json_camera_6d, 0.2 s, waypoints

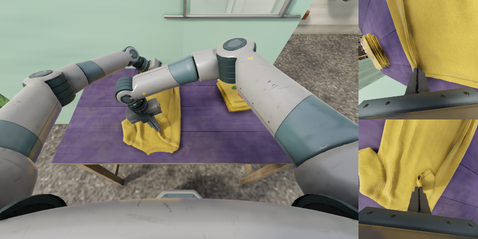R -101 39 707, 26 51 82, 93 -35 -7, 2. L -52 -210 866, 67 29 68, -74 26 62, 3. Base. Head 0 58. Camera 651, 0 -53 -85
{"right": {"position": [-0.101, 0.039, 0.707], "rotation": [-0.252, -0.784, 0.568, 0.932, -0.353, -0.075], "gripper": 0.002}, "left": {"position": [-0.052, -0.210, 0.866], "rotation": [-0.002, 0.922, -0.388, -0.739, 0.260, 0.622], "gripper": 0.003}, "base": [0.000, 0.000, 0.000], "head": [0.000, 1.011]}

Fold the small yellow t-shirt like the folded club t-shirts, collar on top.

{"right": {"position": [-0.101, 0.039, 0.707], "rotation": [-0.251, -0.785, 0.567, 0.933, -0.352, -0.074], "gripper": 0.000}, "left": {"position": [-0.052, -0.210, 0.865], "rotation": [-0.003, 0.922, -0.388, -0.738, 0.260, 0.623], "gripper": 0.002}, "base": [0.000, 0.000, 0.001], "head": [0.000, 1.011]}
